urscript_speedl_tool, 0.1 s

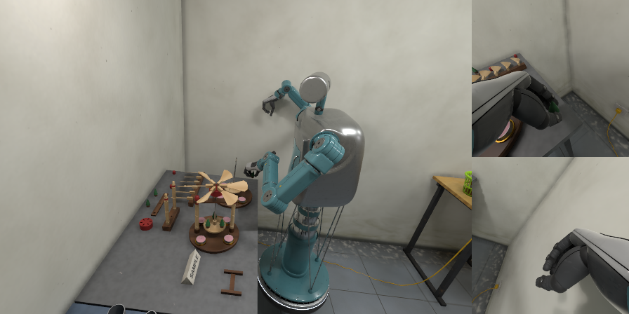R 249 459 1648, 0 100 0, -87 0 50, 6, tips 13 17 124, 20 36 109, 5 38 107. L 154 728 1257, 14 89 43, 96 -2 -27, 15, tips 15 -30 124, 21 -59 126, 4 -61 125. Base. Camera 784, 3 44 90, 100 -7 0

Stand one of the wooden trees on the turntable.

speedl(in_tool([0.000, 0.000, 0.000, 0.00, 0.00, 0.00]), a=5) # right
rq_move(240) # right
set_thumb([0.000, 0.000, 0.000]) # right
set_index([0.000, 0.000, 0.000]) # right
set_middle([0.000, 0.000, 0.000]) # right
speedl(in_tool([-0.147, 0.015, -0.148, 0.00, -0.16, -0.41]), a=5) # left
rq_move(255) # left
set_thumb([0.000, 0.000, 0.000]) # left
set_index([0.000, 0.000, 0.000]) # left
set_middle([0.000, 0.000, 0.000]) # left
set_base([0.000, 0.000, 0.00])
